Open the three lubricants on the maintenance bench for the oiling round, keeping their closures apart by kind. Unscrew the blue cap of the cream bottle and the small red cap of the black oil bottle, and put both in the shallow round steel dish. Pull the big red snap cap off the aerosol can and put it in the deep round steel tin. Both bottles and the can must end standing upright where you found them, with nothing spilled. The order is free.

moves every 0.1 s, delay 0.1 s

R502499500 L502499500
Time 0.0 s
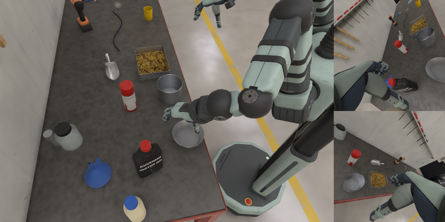C553 R533618440500600500417500555081t513490603i518589604m503590605r489590602e617573449 L507643341501600499583499444081t513510603i518411604m503411605r489410602e567569366

R502505500498500502500 L499501497t500497501i500503501m500504500r500504500
R502514499495501505500 L494505491500499500500t500493501i500507501m500507500r500507500
R502527498490502508500 L486511483500498500500t500490501i500510501m500510500r500510500
R502539497485502512500 L479515475500497500500t500489500i500511500m500511500r500511500
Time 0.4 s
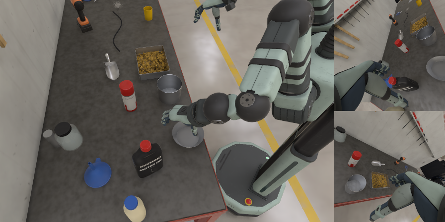C553 R533622439496600495417499556081t513490603i518589604m503590605r489590602e617573453 L505644338501600499583499445078t513506604i518416606m503415605r490415602e565569364

R502548496481502515500 L474519469500497501500t500492501i500503500m500502500r500506500
R503553494479502517500 L472521465500496501500t501471498i500515500m500508500r500505500
R503555493478502518500 L471522463500496501500t500499500i500501500m500502500r500501500
R504557492478502518500e488542545 L471522462500496500500t500492499i500505500m500504500r500502500
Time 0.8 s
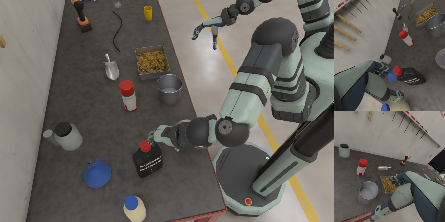C553 R533642436474591469419497559081t513490603i518589604m503590605r489590602e617581474 L494653325501600500586499449049t513487605i518428606m503424605r490424602e555574351

R503557492478503518500e483550541 L471522462500496501500t499509500i500499500m500503500r500504500
R503558492477503518500 L470523462500496501500t500507500i500498500m500501500r500501500
R503549494480502516500 L474519468500497501500
R504539496485502513500 L480515475500497501500m500499500
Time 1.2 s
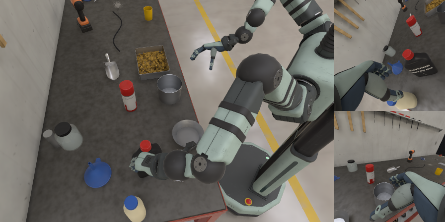C553 R533667432451565442423498563081t513490603i518589604m503590605r489590602e610607495 L479664307501600500589500454055t513494605i518427606m503427605r490426602e545587331

R503531497488502511500e500558524 L485511480499497501500m500499500
R503529496489501509500e506566523 L487510482
R502529497489501509500e507570517 L487509483500498500500
R501527497490501509500e507566507 L488509485
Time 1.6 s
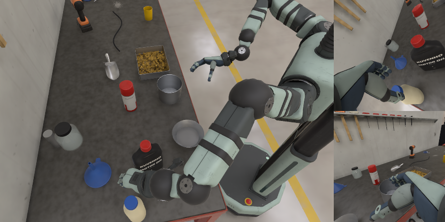C553 R533680429442547434424498565081t513490603i518589604m503590605r489590602e612633504 L473669299500600500590500457057t513496605i518426606m503426605r490425602e542595323

R501526497490502509500e503562498 L489508486500498501500
R501526496490501509500e502557492 L490508485
R500530495488501511500e500556485 L491510487
R500538494485502514500e500562475 L494513491500499500500
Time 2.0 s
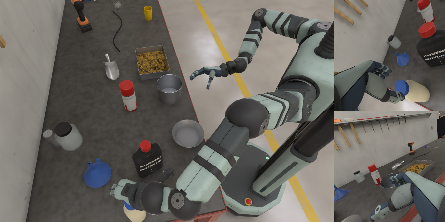C553 R533689428436532430426499567081t513490603i518589604m503590605r489590602e613652503 L468672294500600500591500459057t513496605i518426606m503426605r490425602e541601318

R499538491485502513500e500557471 L496512495
R495524489490501509500
R493510489495501505500 L502501500
R496502494
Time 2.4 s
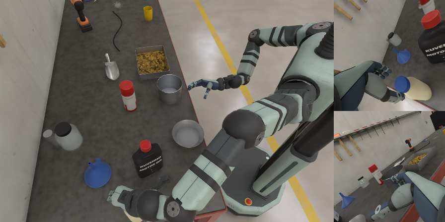C553 R531702425431510428428500569081t513490603i518589604m503590605r489590602e613673493 L466677292500600500591500459057t513496605i518426606m503426605r490425602e540607314

hold
hold
hold
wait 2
R502498500 L503498501
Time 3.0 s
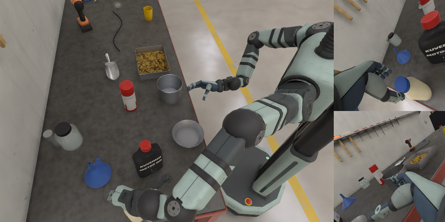C553 R530702424431509428428500569081t513490603i518589604m503590605r489590602e612675491 L466676292500600500591500459057t513496605i518426606m503426605r490425602e540606315

hold
hold
hold
L502504501
L503510502
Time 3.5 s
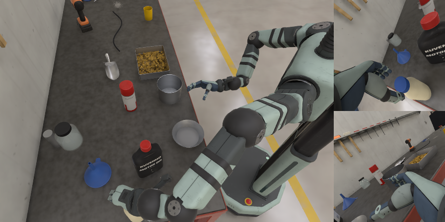C553 R530702424431509428428500569081t513490603i518589604m503590605r489590602e612675491 L467676292500600500591500459057t513496605i518426606m503426605r490425602e540606315

L503515502
L502517502
L502516501
L502511501
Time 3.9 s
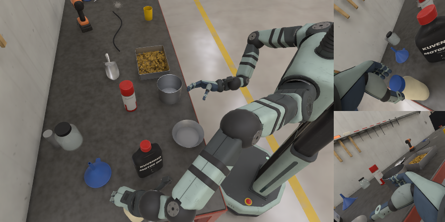C553 R530702424431509428428500569081t513490603i518589604m503590605r489590602e612675491 L467683293500600500591500459057t513496605i518426606m503426605r490425602e538609315

L502505501
L502501501
hold
L502499500
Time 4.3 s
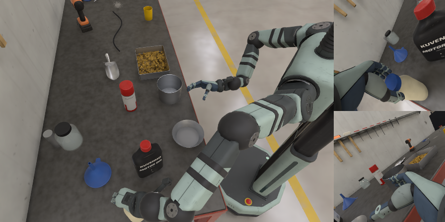C553 R530702424431509428428500569081t513490603i518589604m503590605r489590602e612675491 L467686293500600500591500459057t513496605i518426606m503426605r490425602e538609315

Lm500502500r500502500
Lt500497500i500503500m500505500r500505500
hold
Lm500505500r500505500
Lt500497500i500503500m500505500r500505500
Li500504500m500505500r500505500
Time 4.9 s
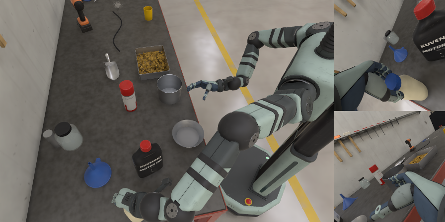C553 R530702424431509428428500569081t513490603i518589604m503590605r489590602e612675491 L467686292500600500591500459051t513493605i518429606m504431605r490431602e538609315

Lt500498500m500505500r500505500
Lt500497500i500504500m500502500r500505500
Li500505500m500499500r500505500
Lt500496500i500505500m500499500r500505500
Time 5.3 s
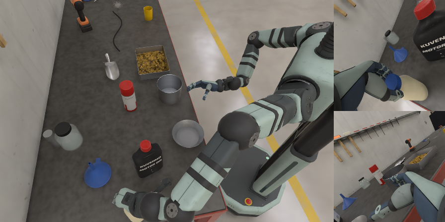C553 R530702424431509428428500569081t513490603i518589604m503590605r489590602e612675491 L467686293500600500591500459045t513491605i518432606m504435605r490436602e538609315

Lt500496500i500506500r500505500
Lt500496500i500501500r500505500
Lt500495500r500505500
Lt500494499i500505499m500502499r499500500
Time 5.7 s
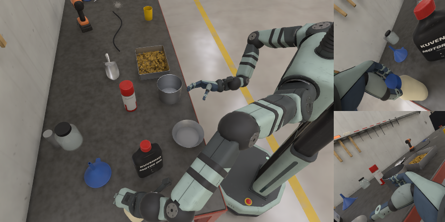C553 R530702424431509428428500569081t513490603i518589604m503590605r489590602e612675491 L467686292500600500591500459040t513487605i518437606m504434605r490442602e538609315

Lt500488498i500511498m500504499r500499500
Lt501486497i500513498m500505499
Lt501485497m500506499r501502499
Lt501485497i499512498
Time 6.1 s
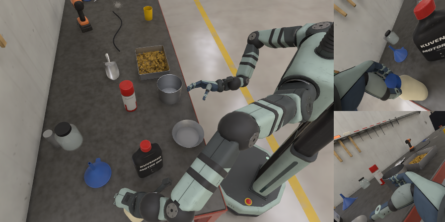C553 R530702424431509428428500569081t513490603i518589604m503590605r489590602e612675491 L467686292500600500591500459037t513485605i518437606m503435605r489442602e538609315

hold
Lr500501500
hold
L502497501
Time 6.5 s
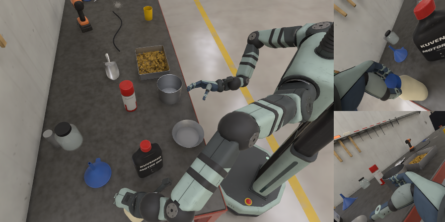C553 R530702424431509428428500569081t513490603i518589604m503590605r489590602e612675491 L467686292500600500591500459036t513485605i518438606m503436605r490443602e538609315

L505491503500501500500
L510485507500504500500
L521484518500510501500t501482496i499513497m500505499r500501500
L532486528500515501500t501480495i499514496m500506499r500502500
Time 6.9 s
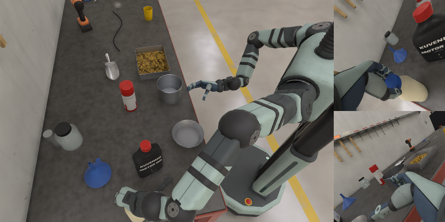C553 R530702423431509428428500569081t513490603i518589604m503590605r489590602e612675491 L469683293500600500590500457036t513485605i518438606m503436605r490444602e538607316

L537488533500517500500t502478494i499515496
L538489533500518500500
L539490533500518500500e506479518
L539491533500519500500t501478495e508478517
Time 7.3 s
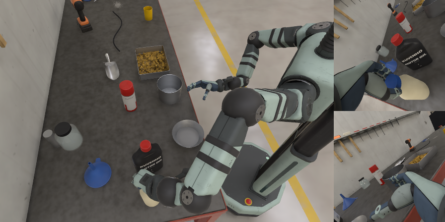C553 R530702424431509428428500569081t513490603i518589604m503590605r489590602e612675491 L482679306499600500578501438035t513485604i517438605m503436605r490444602e539597325

L540490534500519500500e512477515
L540490534500519499500e510480517
L540490534500519499500e512481518
L538491534500519500500e512481518
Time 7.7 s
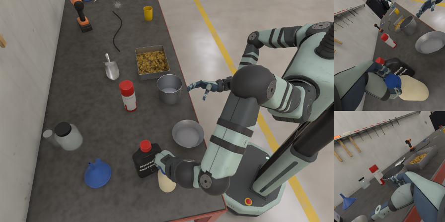C553 R530702423431509428428500569081t513490603i518589604m503590605r489590602e612675491 L498676320499600500559500419036t513485604i517438605m503436605r490444602e544587332

L535491537500519500500e510484522
L531491539500520500500e508486527
L526491542500520499500e512486524
L522490544500520499500e512486525
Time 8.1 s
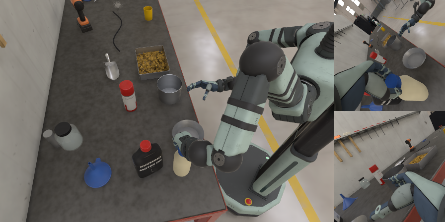C553 R530702424431509428428500569081t513490603i518589604m503590605r489590602e611675491 L514672337499600500530500405036t513485605i517438605m503436605r490444602e550578345

L517489546500519500500e509490529
L512490547500519500500
L507491550500519500500
L503491550500519500500e507497523
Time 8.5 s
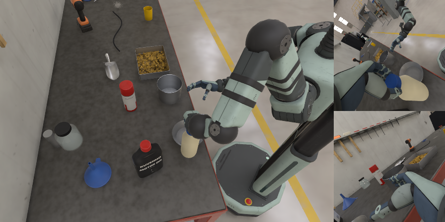C553 R530702424431509428428500569081t513490603i518589604m503590605r489590602e611675491 L519669354500600500506500400036t513485605i517438605m503436605r490444602e553575354

L501490549500519500500e508496515
L500489549500519500500t500478494e505498515
L500490549500518500500
L500491550500518500500
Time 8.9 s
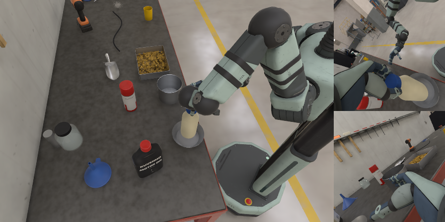C553 R530702424431509428428500569081t513490603i518589604m503590605r489590602e611675491 L519666375500600500478500402036t513485605i517438605m503436605r490444602e556574363

L500492550500518501500e497504510
L501494549500519501500e493506508
L501501543501519501500
L500510536501519500500
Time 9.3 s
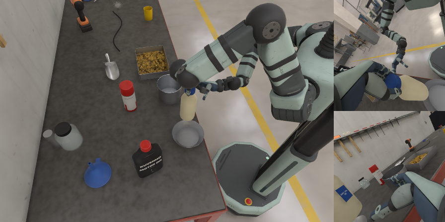C553 R530702424431509428428500569081t513490603i518589604m503590605r489590602e611675491 L519663397500600499453499412035t513485604i517438605m503436605r489444602e555576369

L500522527500519500500
L500531519500518500500e477526516
L501532511500515500500e480523509
L502527504501511500500e484519506
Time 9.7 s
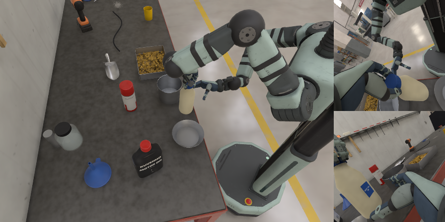C553 R530702424431509428428500569081t513490603i518589604m503590605r489590602e611675491 L518672409500600500431500428035t513485604i517438605m503436605r489444602e546584376

L502520500500508501500e489515507
L502516499500506501500
L502513500500505501500
L501511500500504500500
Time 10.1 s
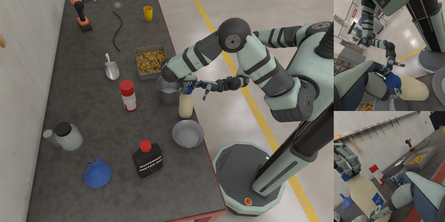C553 R530702424431509428428500569081t513490603i518589604m503590605r489590602e611675491 L518683410500600500421500439035t513485604i517438605m503436605r489444602e541592380

L501507500
hold
hold
L502498500
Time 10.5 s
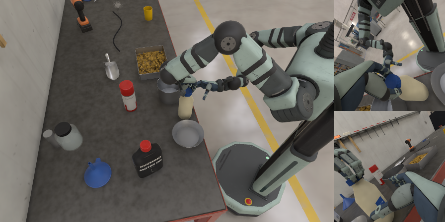C553 R530702424431509428428500569081t513490603i518589604m503590605r489590602e611675491 L518686410500600500419500441035t513485604i517438605m503436605r489444602e540593380

hold
hold
hold
hold
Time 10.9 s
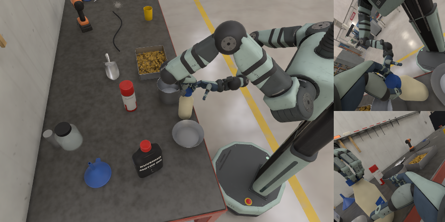C553 R530702424431509428428500569081t513490603i518589604m503590605r489590602e611675491 L518686410500600500419500441035t513485604i517438605m503436605r489444602e540593380

R497499496 L502500499t500486497i500510498m501504499
R491499491 Lt500497500i500502500m500501500r500501500
R485499484 L501499500t500501500i500499500m500499500r500499500
R482500480
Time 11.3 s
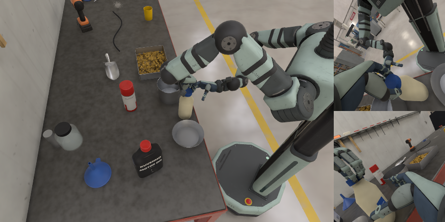C553 R528702422431509428428500569081t513490603i518589604m503590605r489590602e610675489 L518686410500600500419500441037t513486604i518438606m503436605r489444602e540593380

R482500480 Li500499500m500498500r500498500
R484499482 Lt500500499i500499500r500498500
R488499486 Lt500503500i500496500m500496500r500496500
R492499490 Lt500507500i500492500m500493500r500490500
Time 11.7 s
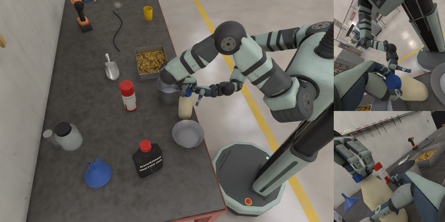C553 R520702413431509428428500569081t513490603i518589604m503590605r489590602e603676481 L518686410500600500419500441040t513488604i518436606m503434605r489442602e540593380

R496499495 Lt500509500i500491500m500492500r500486500
R500499498 Lt500506500i500494500m500496500r500488500
Lt500501500
hold
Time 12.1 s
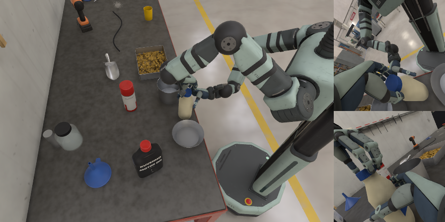C553 R518702411431509428428500569081t513490603i518589604m503590605r489590602e602676479 L518685410500600500419500441056t513496604i518428606m503427605r489430602e540593380

Rt500502501i500498501m500498500r500498500
Rt500505501i500495501m500495500r500495500
Rt500504501
Rt500504500i500495500m500495500r500495500
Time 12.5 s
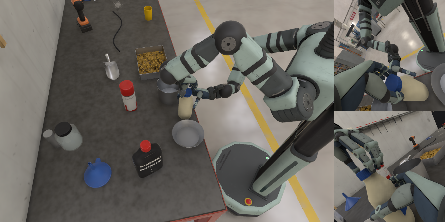C553 R518702411431509428428500569081t513492604i518587605m503588605r490588602e602676479 L518685410500600500419500441055t513495604i518427606m503427606r489427602e540593380

Rt500506500i500495500m500495500r500495500
Ri500495500m500495500r500495500
Rt500506500i500495500m500495500r500495500
Rt500501500i500495500m500495500r500495500
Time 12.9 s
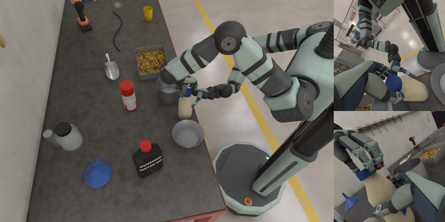C553 R518702411431509428428500569070t513498604i518579605m503581605r490581602e602676479 L518685410500600500419500441055t513495604i518427606m503427606r489427602e540593380

Ri500495500m500495500r500495500
Ri500495500m500495500r500495500
Ri500499500m500495500r500495500
Rm500495500r500495500
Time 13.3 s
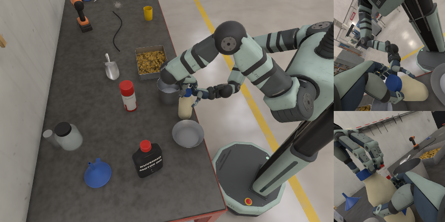C553 R518702411431509428428500569065t513498604i518575605m503576605r490576602e602676479 L518685410500600500419500441055t513495604i518427606m503427606r489427602e540593380

Rt500513501i500494500m500497500r500495500
Rt502538496i500479498m500491499
Rt505558483i499468494m500484497r500492499
Rt506563476i499464491m500481496r500490499
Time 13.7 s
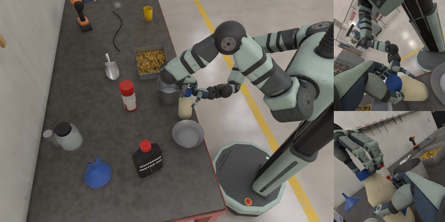C553 R518702411431509428428500569062t513500604i518573605m503574605r490572602e602676479 L518686410500600500419500441055t513495604i518427606m503427606r489427602e540593380

Rt506562475i499463490m500479495
Ri500462490
R501500500
R501504500r501490499
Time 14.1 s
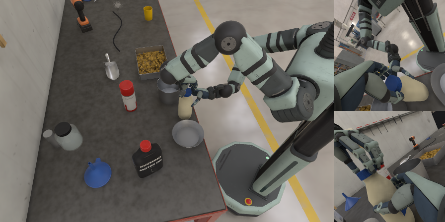C553 R518702411431509428428500569060t513502605i517573605m503574605r489572602e602676479 L518685410500600500419500441055t513495604i518427606m503427606r489427602e540593380

R501507500
R502510500
R501512500
R501512500
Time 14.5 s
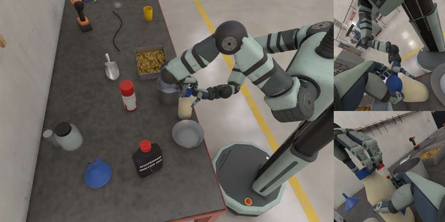C553 R518703411431508428428499569059t516501605i520573605m504573605r490571602e602677478 L519685410500600500419500441055t513495604i518427606m503427606r489427602e540593380

hold
hold
hold
L498502499
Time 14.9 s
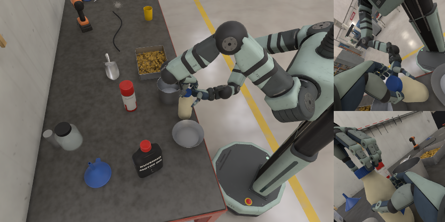C553 R518703411431507428428499569059t518501605i522573605m504572605r490571602e602677478 L519685410500600500419500441055t513495604i518427606m503427606r489427602e540594380

L496503499
L497502499500501500500
hold
hold
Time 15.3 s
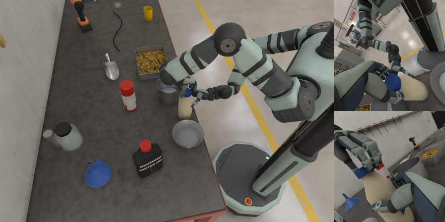C553 R518703411431507428428499569059t518501605i522573605m504572605r490571602e602677478 L518686410500600500419500441055t513495604i518427606m503427606r489427602e539595380

hold
L499500500
L498501499
hold
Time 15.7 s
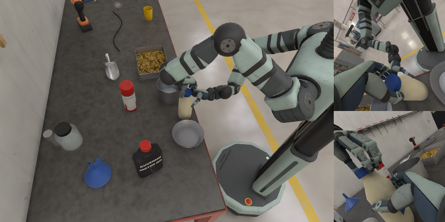C553 R518703411431507428428499569059t518501605i522573605m504572605r490571602e602677478 L518686410500600500419500442055t513495604i518427606m503427606r489427602e539595380

hold
hold
Lt500497500m500502500r500502500
Lt500494500i500503500m500505500r500505500
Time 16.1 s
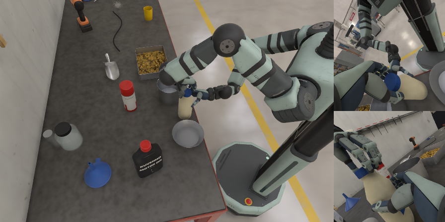C553 R518703411431507428428499569059t518501605i522573605m504572605r490571602e602677478 L517687410500600500419500442055t513495604i518427606m503427606r489427602e539595380

Lt500494500
Lt500495500i500503500m500505500r500505500
Lt500496500i500504500m500505500r500505500
Lt500496500i500504500m500506500r500505500
